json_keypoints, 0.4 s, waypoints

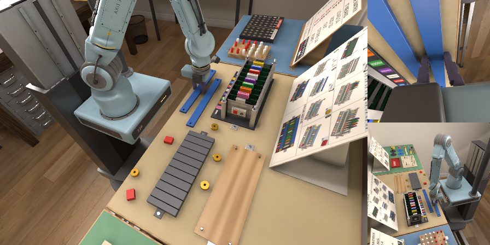R 346 193 14, 0 0 -100, -100 5 0, 27. Base. Camera 632 -383 567, -37 53 -76, 88 46 -11
{"arm": {"points": [346.0, 193.4, 134.0, 369.3, 192.1, 14.0, 322.3, 194.3, 14.0]}, "base": [0.0, 0.0, 0.000]}

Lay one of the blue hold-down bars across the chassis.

{"arm": {"points": [358.4, 194.4, 257.5, 368.2, 193.8, 137.5, 348.2, 194.7, 137.5]}, "base": [0.0, 0.2, 0.000]}
